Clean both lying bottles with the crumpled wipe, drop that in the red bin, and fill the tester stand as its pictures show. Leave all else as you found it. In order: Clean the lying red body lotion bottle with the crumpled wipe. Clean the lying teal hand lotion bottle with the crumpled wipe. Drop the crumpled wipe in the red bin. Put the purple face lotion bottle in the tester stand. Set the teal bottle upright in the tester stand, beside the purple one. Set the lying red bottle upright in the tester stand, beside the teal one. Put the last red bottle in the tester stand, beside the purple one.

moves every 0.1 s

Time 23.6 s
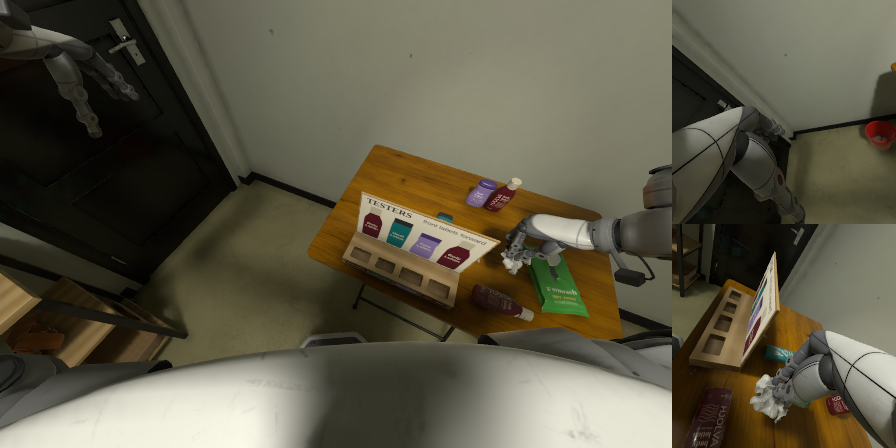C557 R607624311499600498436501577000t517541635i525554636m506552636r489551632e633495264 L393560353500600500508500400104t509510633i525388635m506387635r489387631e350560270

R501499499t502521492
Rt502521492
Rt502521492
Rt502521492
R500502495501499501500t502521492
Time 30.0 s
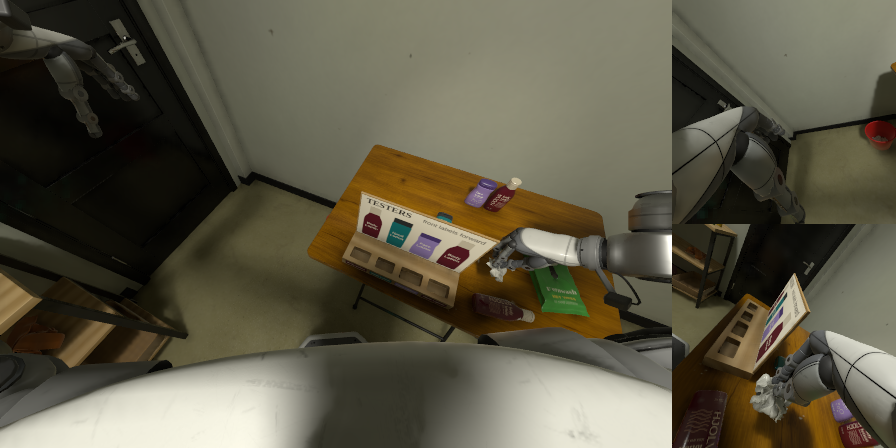C557 R601631307492599509424488564000t517543635i526555636m506553636r489551632e642506258 L393560353500600500508500400104t509510633i525388635m506387635r489387631e350560270

R500491499t502519493e500492501 L500492499e500492501
R500484499t502519493e501485501 L500484499e500484500
R500477498t502519493e500478501 L499476498e500478501
R499472498t502519493e497473501 L500472498e501476503
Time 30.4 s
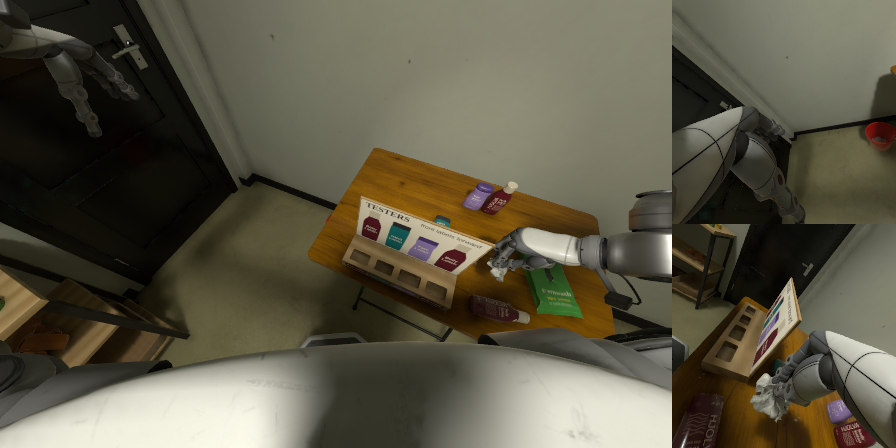C557 R601631307492599509424488564000t517543635i526555636m506553636r489551632e641506258 L393560353500600500508500400104t509510633i525388635m506387635r489387631e350560270

R499473499t502519493e498474501 L500474499e501477503
R500475499t502519493e499476500 L500475499e501477502
R500478498t502519493e500479500 L500477499e500479501
R500479498t502519493e500480500 L500479499e500480501
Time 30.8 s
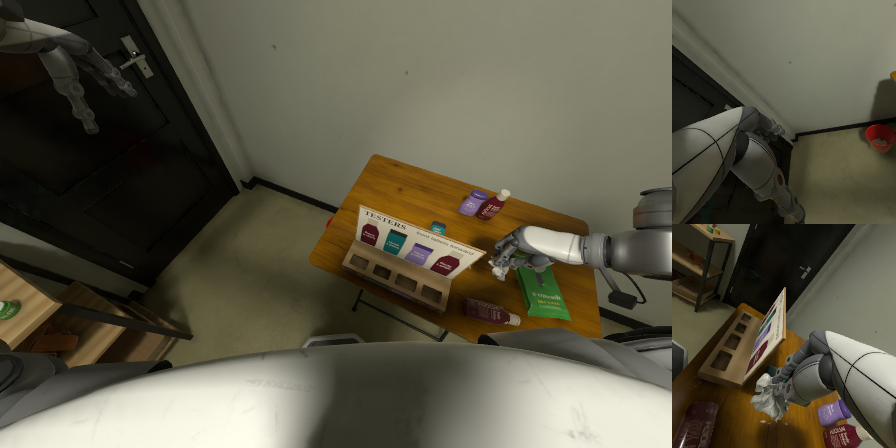C557 R601629308492599509424488564000t517543635i526555636m506553636r489551632e641504258 L393558353500600500508500400104t509510633i525388635m506387635r489387631e350559270

R500479498t502519493e500481501 L500480498e500481501
R500479499t502519493e501481501 L500480498e500481501
R500478499t502519493e501480501 L500478499e501479501
R500478499t502519493e501480501 L499478499e500478501
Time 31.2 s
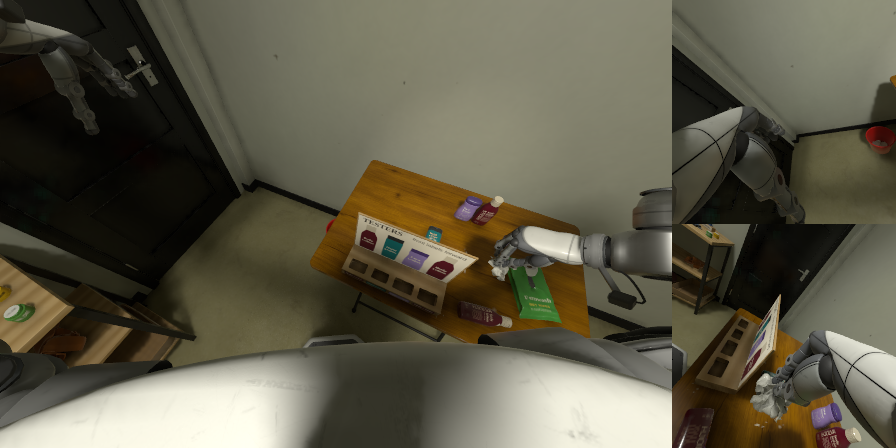C557 R601629308492599509424488564000t517543635i526555636m506553636r489551632e641504258 L393559353500600500508500400104t509510633i525388635m506387635r489387631e350560270

R500477499t502519493e500479501 L499477499e500478501
R500480498t502519493e502481500 L500480498e500480500
R499486498t502519493e504488500 L500485498e500484499
R500493498t502519493e504495500
